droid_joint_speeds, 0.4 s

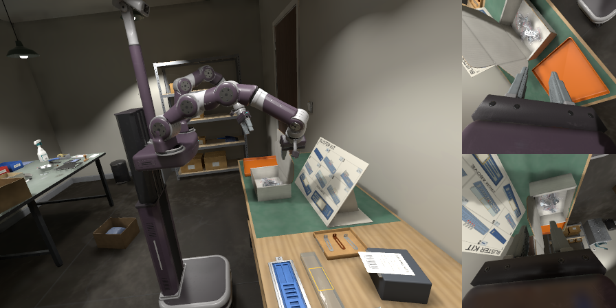R joints 16 60 7 56 -144 -72 58, 587 -208 271, 1 58 -81, -100 1 0, 44. L joints 28 12 46 82 44 49 -28, 459 268 292, 25 -46 -85, -47 71 -53, 44. Torso joints 886. Base. Camera 332 -1122 618, 0 95 -32, 99 -3 -11

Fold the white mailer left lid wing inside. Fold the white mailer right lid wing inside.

[0.00, 0.00, 0.00, 0.00, 0.00, 0.00, 0.00, 0.54, -0.13, -0.34, 0.22, 0.24, 0.13, -0.58, -0.22, 0.54, 0.000, 0.000, 0.000, 0.000]
